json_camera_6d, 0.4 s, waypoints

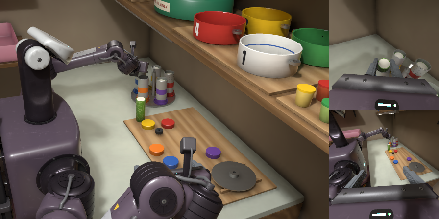R 3 125 788, -22 -15 96, 97 -7 22, 110. L -109 -194 1714, 20 -6 98, 97 16 -18, 35. Base. Camera 827, 5 -87 -50
{"right": {"position": [0.003, 0.125, 0.788], "rotation": [-0.033, -0.986, -0.162, 0.974, -0.068, 0.216], "gripper": 0.110}, "left": {"position": [-0.109, -0.194, 1.714], "rotation": [0.150, -0.984, -0.090, 0.969, 0.165, -0.184], "gripper": 0.035}, "base": [0.000, 0.000, 0.000]}

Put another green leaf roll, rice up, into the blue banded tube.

{"right": {"position": [0.003, 0.125, 0.788], "rotation": [-0.033, -0.986, -0.163, 0.974, -0.069, 0.216], "gripper": 0.110}, "left": {"position": [-0.109, -0.195, 1.714], "rotation": [0.151, -0.984, -0.090, 0.969, 0.166, -0.184], "gripper": 0.048}, "base": [0.000, 0.000, 0.000]}
